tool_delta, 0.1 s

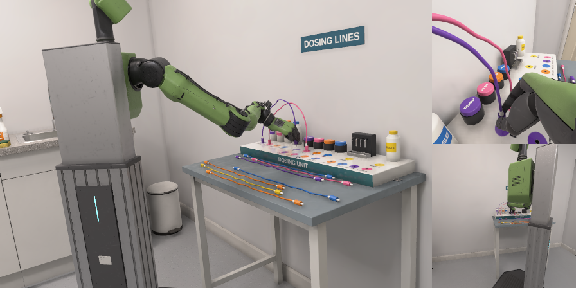R 326 328 1595, 48 79 38, 63 -1 -77, 1, tips 14 36 124, 16 59 126, 7 45 63, -10 43 55. Base. Camera 1220, -2 19 98, 100 9 0

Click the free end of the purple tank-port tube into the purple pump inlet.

R498501506501500500499t503516494i503483494m500500500r500500500 B500500500
